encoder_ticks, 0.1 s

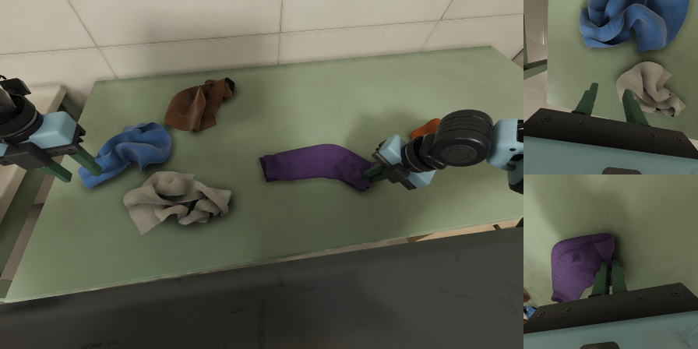R joints 120 77 -114 125 73 -52 100, 430 -321 818, 26 22 -94, -69 -63 -34, 6. L joints 111 62 -78 115 89 -96 59, 456 306 933, 0 0 -100, 11 -99 0, 45. Torso joints 393. Base. Head -8 58. Camera 187 -10 1281, 52 -7 -85, -14 -99 0
3410,2927,754,3473,2879,1454,3181,6,3306,2753,1163,3360,3063,951,2724,45,393,0,0,2048,1957,2709

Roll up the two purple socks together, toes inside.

3421,2903,759,3463,2899,1408,3187,6,3306,2753,1163,3358,3063,951,2722,45,392,0,0,2048,1958,2708
